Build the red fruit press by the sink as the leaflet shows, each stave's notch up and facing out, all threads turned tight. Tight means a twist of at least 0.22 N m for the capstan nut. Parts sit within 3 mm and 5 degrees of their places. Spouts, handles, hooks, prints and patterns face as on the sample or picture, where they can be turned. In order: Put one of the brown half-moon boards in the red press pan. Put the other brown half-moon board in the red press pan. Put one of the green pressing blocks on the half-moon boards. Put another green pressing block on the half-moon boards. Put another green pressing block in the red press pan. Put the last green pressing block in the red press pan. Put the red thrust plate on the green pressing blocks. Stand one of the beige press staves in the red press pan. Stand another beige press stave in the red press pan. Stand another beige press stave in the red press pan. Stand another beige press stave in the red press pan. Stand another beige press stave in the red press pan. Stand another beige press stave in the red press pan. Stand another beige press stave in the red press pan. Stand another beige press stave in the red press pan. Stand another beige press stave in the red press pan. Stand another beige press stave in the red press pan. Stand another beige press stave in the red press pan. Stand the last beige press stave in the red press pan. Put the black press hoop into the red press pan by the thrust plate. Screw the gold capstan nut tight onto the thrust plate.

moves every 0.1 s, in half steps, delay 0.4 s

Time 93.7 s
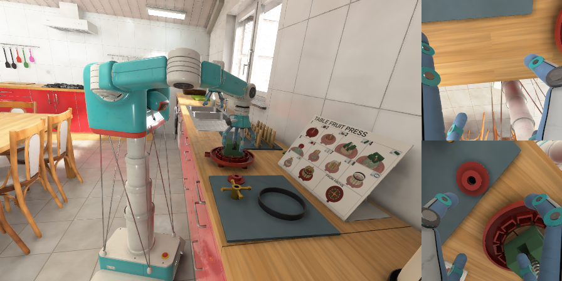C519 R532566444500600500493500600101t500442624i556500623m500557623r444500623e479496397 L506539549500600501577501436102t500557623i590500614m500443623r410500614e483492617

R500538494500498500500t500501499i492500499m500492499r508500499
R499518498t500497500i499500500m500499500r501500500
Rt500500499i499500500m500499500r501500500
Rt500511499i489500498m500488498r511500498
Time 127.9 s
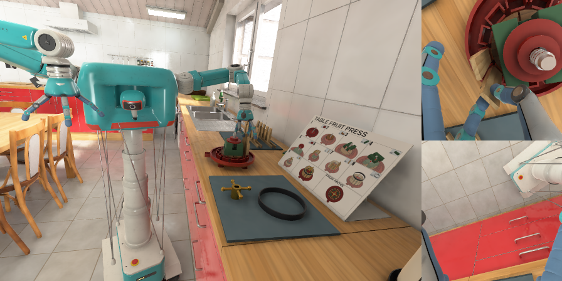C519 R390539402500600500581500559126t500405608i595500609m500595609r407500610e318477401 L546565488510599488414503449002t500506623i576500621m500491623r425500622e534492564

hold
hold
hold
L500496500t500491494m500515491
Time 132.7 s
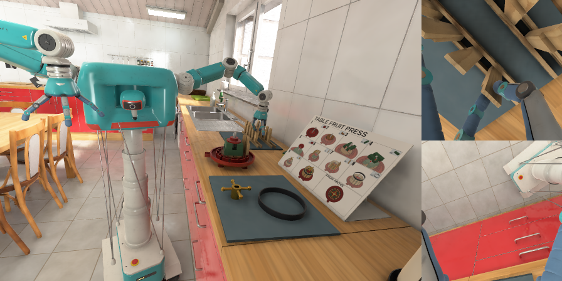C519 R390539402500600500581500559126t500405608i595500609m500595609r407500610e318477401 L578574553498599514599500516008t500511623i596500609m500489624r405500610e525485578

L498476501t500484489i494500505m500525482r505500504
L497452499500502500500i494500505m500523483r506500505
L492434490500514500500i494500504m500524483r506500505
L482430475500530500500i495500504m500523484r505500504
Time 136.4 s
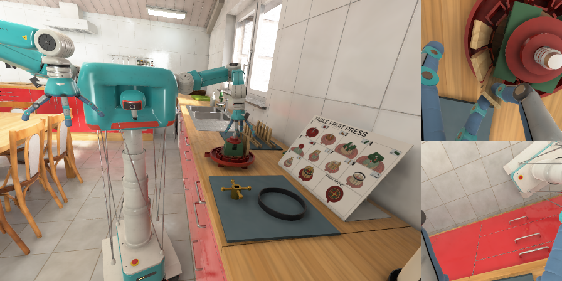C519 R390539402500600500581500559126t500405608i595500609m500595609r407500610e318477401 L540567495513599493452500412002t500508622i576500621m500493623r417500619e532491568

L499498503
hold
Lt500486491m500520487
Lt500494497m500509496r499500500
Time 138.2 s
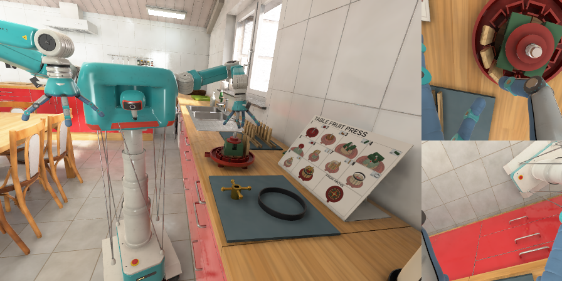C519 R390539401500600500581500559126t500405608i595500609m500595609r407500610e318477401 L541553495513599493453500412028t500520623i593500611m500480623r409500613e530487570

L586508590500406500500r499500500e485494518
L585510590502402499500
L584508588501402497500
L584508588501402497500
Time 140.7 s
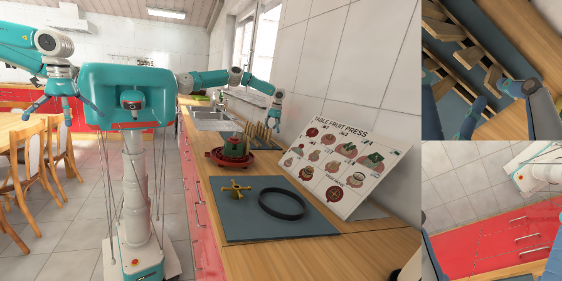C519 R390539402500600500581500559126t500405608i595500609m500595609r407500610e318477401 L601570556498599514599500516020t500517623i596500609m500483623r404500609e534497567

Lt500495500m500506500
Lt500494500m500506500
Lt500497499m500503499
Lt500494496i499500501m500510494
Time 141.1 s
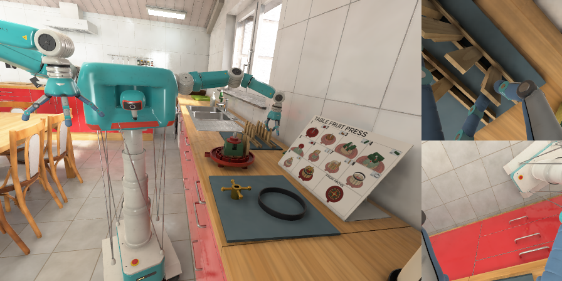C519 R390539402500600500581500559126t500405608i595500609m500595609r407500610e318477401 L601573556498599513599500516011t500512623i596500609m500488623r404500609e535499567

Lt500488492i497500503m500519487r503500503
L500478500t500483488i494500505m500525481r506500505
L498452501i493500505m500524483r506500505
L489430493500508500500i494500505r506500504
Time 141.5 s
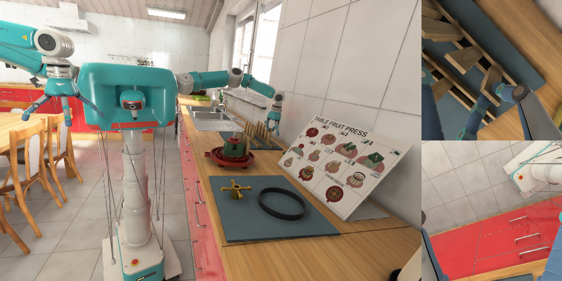C519 R390539402500600500581500559126t500405608i595500609m500595609r407500610e318477401 L601573556498599514599500516005t500509624i596500609m500491625r404500609e535499567

L475420479500520500500t500484490i495500504r505500504
L451426459500534500500i494500504r506500504
L425440436501548502500i496500503r506500504
L410452423501560502500
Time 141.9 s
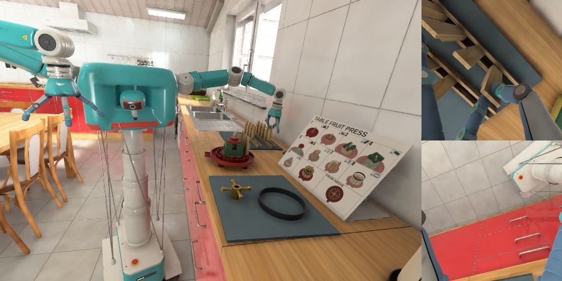C519 R390539402500600500581500559126t500405608i595500609m500595609r407500610e318477401 L601567556498599514599500515002t500508623i590500614m500493623r409500613e534497567

L406458420500566500500i497500502r504500503
L404458418499570503500i499500500r504500502e472478527
L404458418499572503500e482490520
L406458420499574503500i499500500r500500499
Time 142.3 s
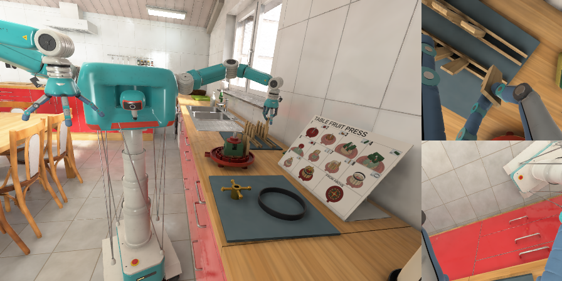C519 R390539402500600500581500559126t500405608i595500609m500595609r407500610e318477401 L588553545502599514599500486002t500508623i585500617m500493623r416500618e528486574

L406458420499574503500i496500502r501500500
L406458420501572502500i495500503r503500501
L404458420501570502500i495500503r505500502
L406458420499566503500
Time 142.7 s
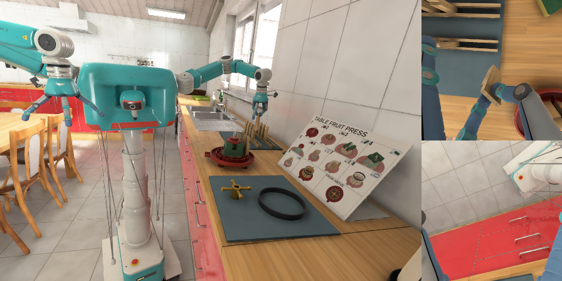C519 R390539402500600500581500559126t500405608i595500609m500595609r407500610e318477401 L568544528509599511579499438002t500508623i583500618m500493623r420500620e522481580

L409460421499560503500
L422480433499550503500
L438506448500538500500
L463534469500522500500
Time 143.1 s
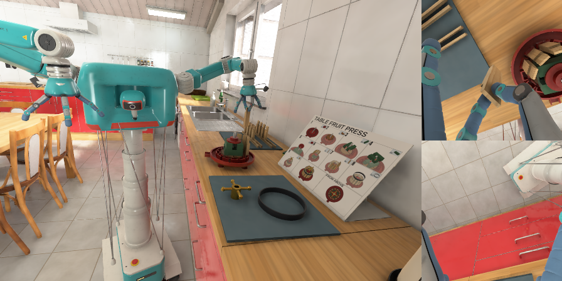C519 R390539402500600500581500559126t500405608i595500609m500595609r407500610e318477401 L548535511514599506536500407002t500508623i579500621m500493623r423500621e522481579

L482554487
L496566500499502503500
L499568503
L501568502500500500500
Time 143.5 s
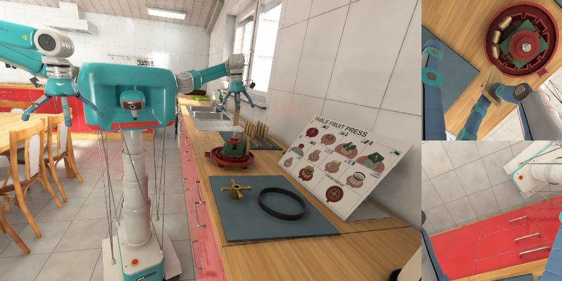C519 R390539401500600500581500559126t500405608i595500609m500595609r407500610e318477401 L533534498515599501503500400002t500508623i577500621m500493623r424500621e529484571

L500568500
L501560502
L499548503
L499528503
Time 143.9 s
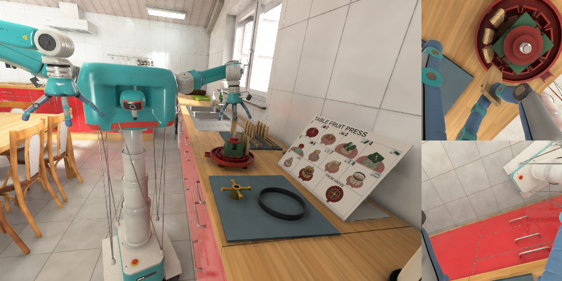C519 R390539402500600500581500559126t500405608i595500609m500595609r407500610e318477401 L532548497514599500501500400002t500508623i577500622m500493623r424500621e531487569

hold
hold
L498496501
hold
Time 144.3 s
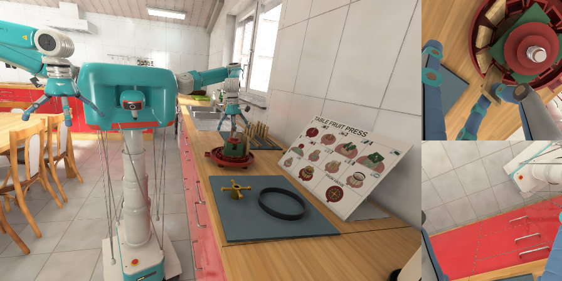C519 R390539402500600500581500559126t500405608i595500609m500595609r407500610e318477401 L532561497514599501501500400002t500508623i577500622m500493623r424500621e533490567

L498500501499500498500
L496506501
L497508503501500497500
L499508503
L501510502
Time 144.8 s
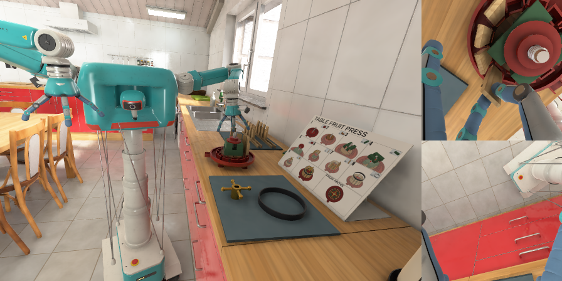C519 R390539402500600500581500559126t500405608i595500609m500595609r407500610e318477401 L532561497514599500501500400002t500508623i577500622m500493623r424500621e533491567

L500510500
L500510500
L498510501
L499508503
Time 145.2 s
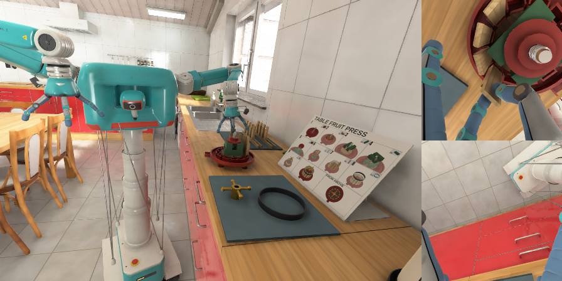C519 R390539402500600500581500559126t500405608i595500609m500595609r407500610e318477401 L531563497515599501501500400002t500508623i577500622m500493623r424500621e533491566

L499508503
L501510502
L500508500
hold
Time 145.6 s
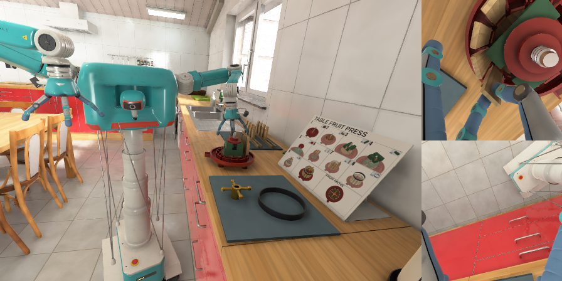C519 R390539402500600500581500559126t500405608i595500609m500595609r407500610e318477401 L531566497515599501501501400002t500508623i577500622m500493623r424500621e534493566

L498498501
hold
hold
Lt500489494m500516490
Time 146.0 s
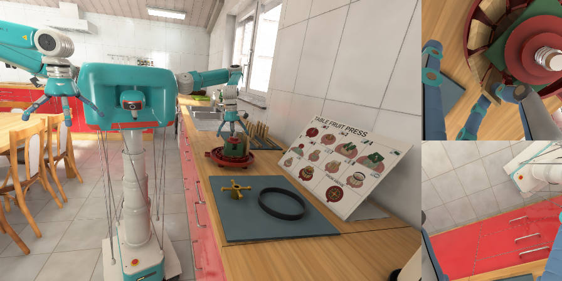C519 R390539402500600500581500559126t500405608i595500609m500595609r407500610e318477401 L531568497515599501501501400002t500508623i577500622m500493623r424500621e534493565

L501496502t500497499m500504498
Lt500501500m500499500
Lt500502500m500498500
L498494501t500503499m500497499
L498490501t500505499i502500499m500494499r497500499
L498472501t500511500i510500494m500489500r489500494
L501450502t500508500i514500491r486500492
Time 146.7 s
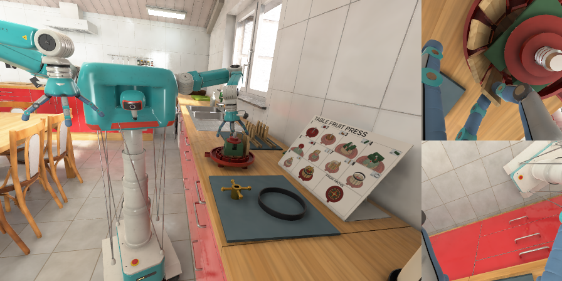C519 R390539402500600500581500559126t500405608i595500609m500595609r407500610e318477401 L531568497515599501501501400005t500509623i577500622m500491624r424500621e534493565

L501430502i513500491r486500492
L502418506500502500500i509500493r489500492
L513426523499512503500i507500494r493500494
L527446545500526506500r495500496
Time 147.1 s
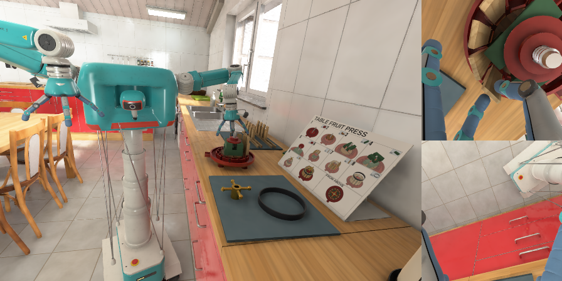C519 R390539401500600500581500559126t500405608i595500609m500595609r407500610e318477401 L531566497515599501501501400016t500515623i580500620m500486623r421500620e534492566

L546474573501538508500e442458568
L560496593502548510500
L565506600502558512500
L565510602507562512500
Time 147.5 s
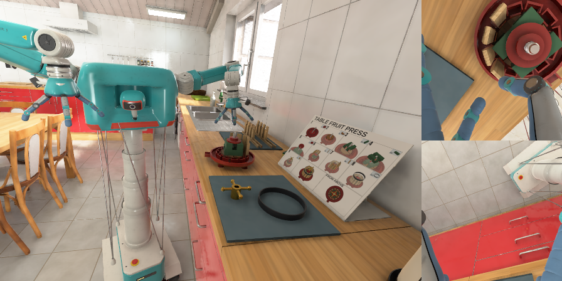C519 R390539401500600500581500559126t500405608i595500609m500595609r407500610e318477401 L533551499515599500498500400027t500520623i593500611m500480623r407500611e529486571

L565510602507564512500
L565510602509566512500
L565508602510568509500e493506511
L565508600510566509500
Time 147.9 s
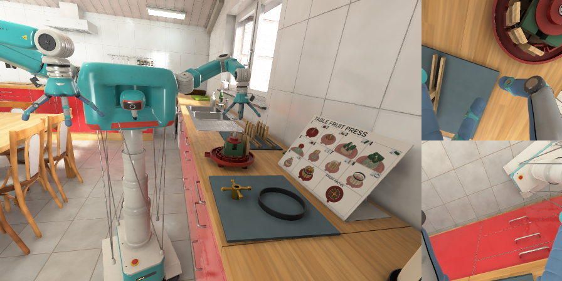C519 R390539402500600500581500559126t500405608i595500609m500595609r407500610e318477401 L544548517507600497465500406028t500520623i596500609m500479623r403500608e517478584

L565510600511564507500
L561512597511560507500i501500500
L556518588510552505500
L547528574510544503500
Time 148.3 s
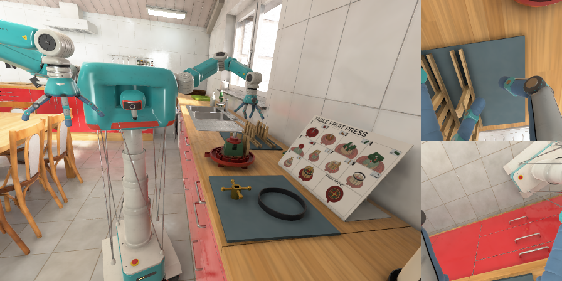C519 R390539402500600500581500559126t500405608i595500609m500595609r407500610e318477401 L558551538499600502426500433028t500520623i596500609m500479623r404500608e512477588

L531542550506530500500
L516552526504518499500
L505550509502508499500
L501542504
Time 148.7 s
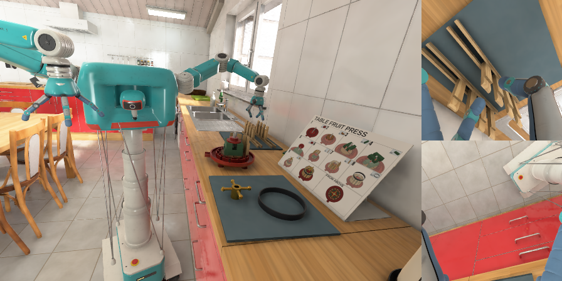C519 R390539402500600500581500559126t500405608i595500609m500595609r407500610e318477401 L572554558496599510405499470028t500520623i597500608m500479623r404500608e514478588

L500522500
L498506501
hold
hold
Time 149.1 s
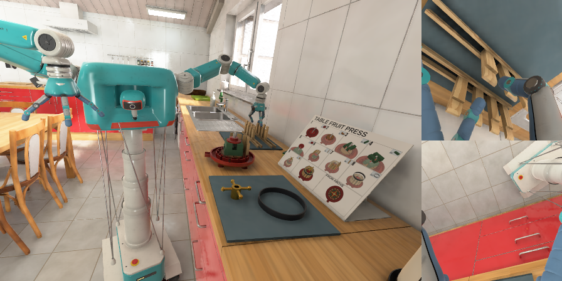C519 R390539402500600500581500559126t500405608i595500609m500595609r407500610e318477401 L577565566498599514401500485028t500520623i596500608m500479623r404500608e518480585

L501506502t500497501m500505500
L501516502500498500500t500496501
L501520502t500496500m500505500
L501518502t500494500m500506500
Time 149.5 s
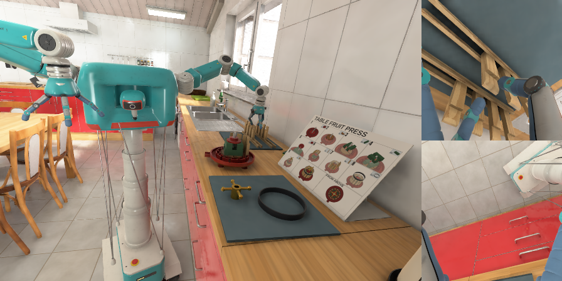C519 R390539402500600500581500559126t500405608i595500609m500595609r407500610e318477401 L577568566498599514401500485028t500520623i596500608m500479623r404500608e519481584

L498514501t500494500m500506500
L498508501t500495500m500506500
L500502500t500494500m500506500
L500500500t500494500m500506500
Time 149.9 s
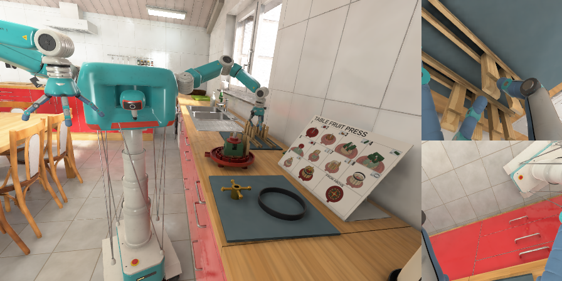C519 R390539402500600500581500559126t500405608i595500609m500595609r407500610e318477401 L577571566498599514401500484020t500517624i596500608m500483623r404500608e520482583

Lt500494500m500506500
Lt500496497m500507496
Lt500491493i497500503m500517489r502500502
L500496500t500485489i495500504m500525481r505500504
